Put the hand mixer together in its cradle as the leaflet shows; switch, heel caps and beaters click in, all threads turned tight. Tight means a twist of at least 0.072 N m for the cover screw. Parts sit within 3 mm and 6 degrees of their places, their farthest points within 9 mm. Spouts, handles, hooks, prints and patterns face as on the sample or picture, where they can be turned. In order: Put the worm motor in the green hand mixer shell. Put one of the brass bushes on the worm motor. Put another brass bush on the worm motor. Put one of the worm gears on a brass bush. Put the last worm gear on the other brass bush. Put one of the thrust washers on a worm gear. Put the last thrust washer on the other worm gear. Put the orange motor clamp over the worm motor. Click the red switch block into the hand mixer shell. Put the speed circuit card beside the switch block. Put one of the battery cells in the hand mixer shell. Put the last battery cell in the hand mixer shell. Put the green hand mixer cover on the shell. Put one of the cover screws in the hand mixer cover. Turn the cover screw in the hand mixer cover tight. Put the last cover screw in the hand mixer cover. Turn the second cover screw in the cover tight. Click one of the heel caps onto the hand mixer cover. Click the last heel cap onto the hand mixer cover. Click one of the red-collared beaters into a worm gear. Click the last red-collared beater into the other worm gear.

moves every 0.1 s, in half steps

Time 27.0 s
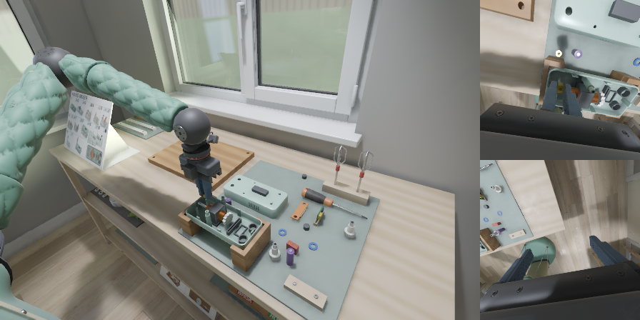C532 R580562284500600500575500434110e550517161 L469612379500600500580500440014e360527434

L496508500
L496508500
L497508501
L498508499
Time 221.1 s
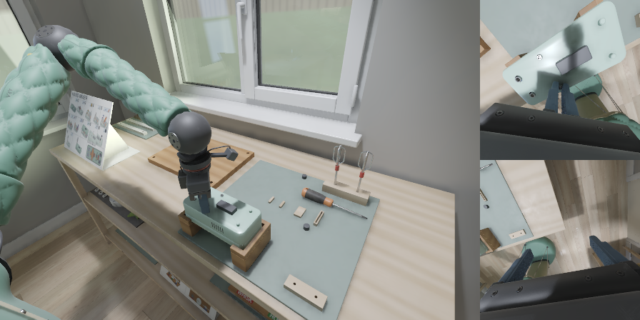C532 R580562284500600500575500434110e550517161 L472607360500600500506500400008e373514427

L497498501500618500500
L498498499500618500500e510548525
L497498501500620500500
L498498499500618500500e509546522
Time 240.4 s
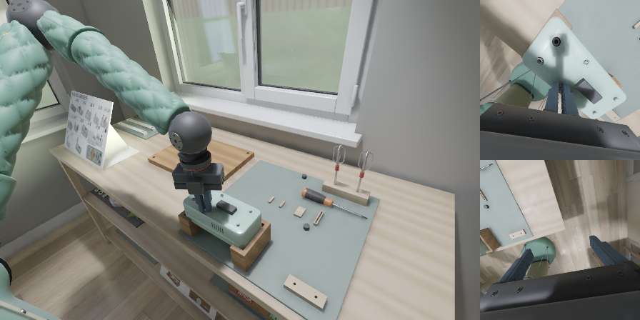C532 R580562284500600500575500434110e550517161 L472607360499600500598501479008e373500418

L498498499500612500500e508558542
L498498499498614499500e508556538
L496498498498610499500
L496498498498610499500e508554533
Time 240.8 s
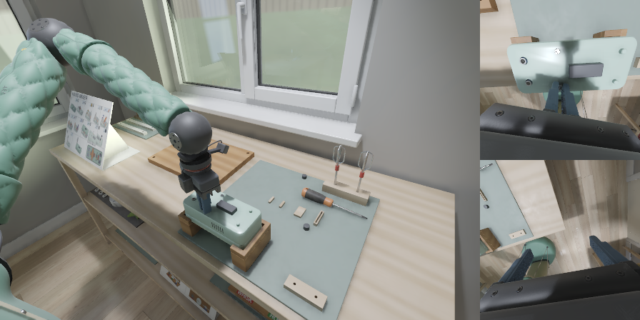C532 R580562284500600500575500434110e550517161 L472607360499600500552500415008e373511426

L498498499500610500500
L498498499500612500500e511550528
L498498499498612499500
L497498501498614499500e506548523
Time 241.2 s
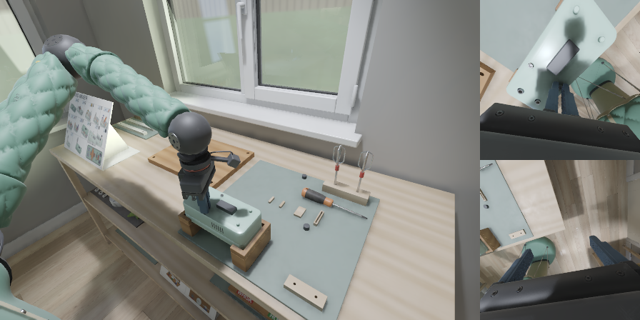C532 R580562284500600500575500434110e550517161 L472607360500600500474500403008e373521431

L497498501500612500500
L496498498501612498500e509542518
L496498498500614500500
L496498498498612499500e507544517
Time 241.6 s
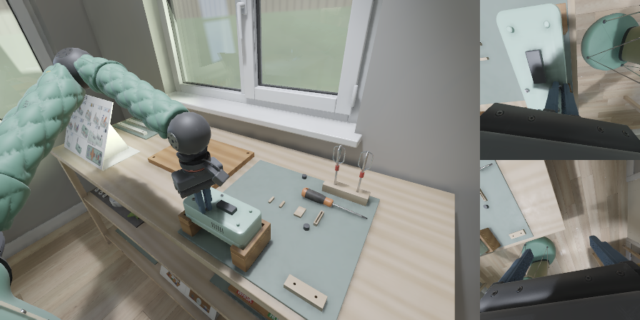C532 R580562284500600500575500434110e550517161 L472607360500600500417500445008e374530435

L498498499498610499500
L498498499500610500500e510540516
L498498499501614498500
L498498499501614498500e506538514
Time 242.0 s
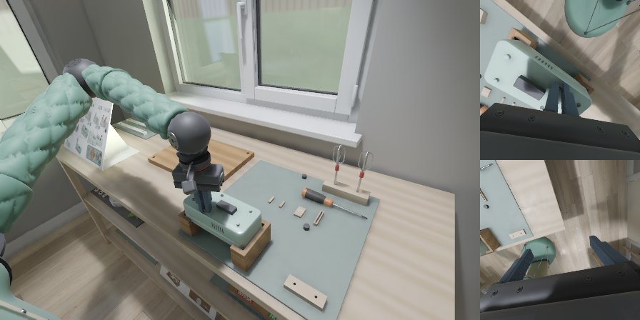C532 R580562284500600500575500434110e550517161 L472607360500600500405500532008e375538438

L498498499498612499500
L498498499498612499500e508536511
L498498499498614499500
L496498498501600498500e509532509
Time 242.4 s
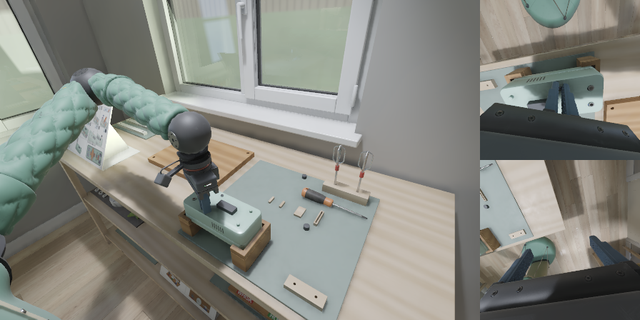C532 R580562284500600500575500434110e550517161 L472607360500600499458501591008e376545441

L496498500501578498500
L498498499500552500500
L498498499498522499500
hold
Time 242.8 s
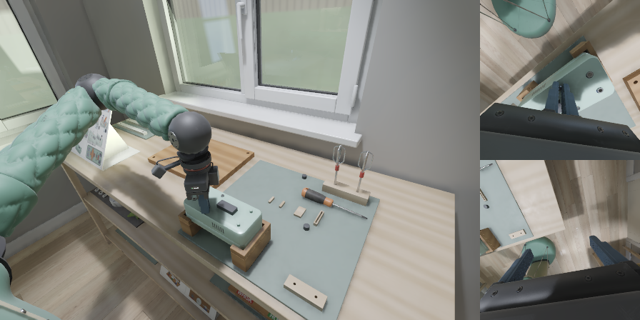C532 R580562284500600500575500434110e550517161 L473607360500600499496501600008e376548442

L496498500500502500500
hold
hold
L496498498500510500500
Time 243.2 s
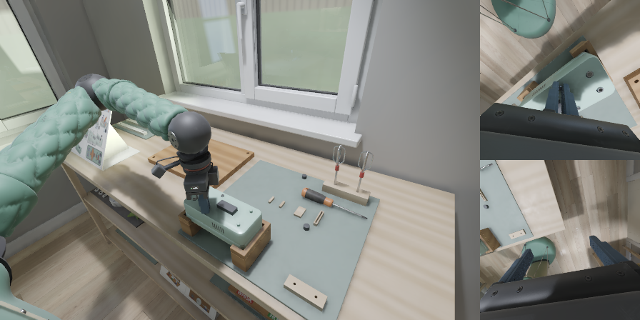C532 R580562284500600500575500434110e550517161 L473607360500600499497501600007e376549442

L496498498500526500500e506508501
L496498498498546499500
L496496498498562499500e507520504
L498496499500562500500
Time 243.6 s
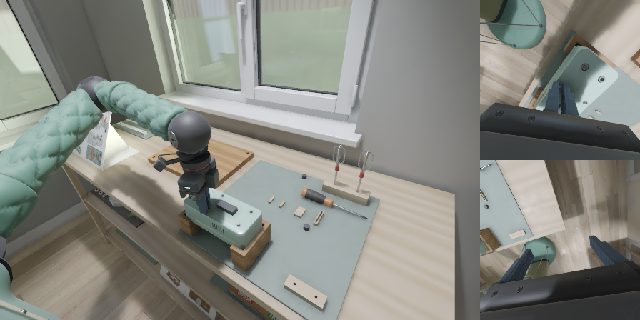C532 R580562284500600500575500434110e550517161 L472607360500600498526501596007e376551442

L498498499500550500500
L498498499498534499500
hold
hold
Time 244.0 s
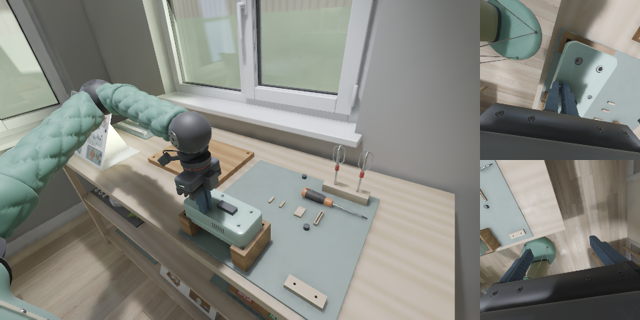C532 R580562284500600500575500434110e550517161 L472607360500600498550502587007e377553443

L496498498500500500510
L496498498500500500507
hold
hold
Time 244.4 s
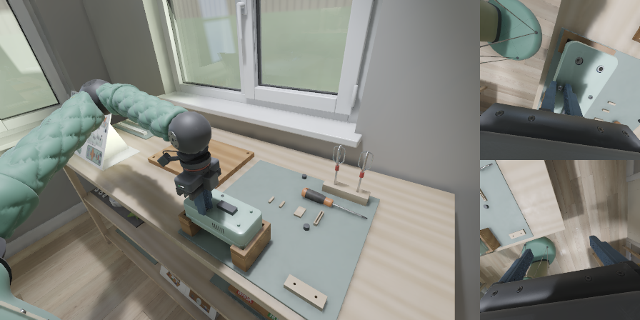C532 R580562284500600500575500434110e550517161 L472607360500600498550502587016e377553443

hold
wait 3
L497496501
L499496502
hold
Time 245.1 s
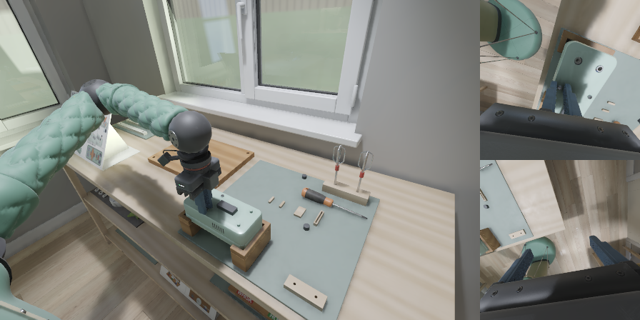C532 R580562284500600500575500434110e550517161 L473607360500600498550502587014e377553443

L497498501
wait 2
L498498499500486500500
L498496499500464500500e502488496
L498496499500438500500
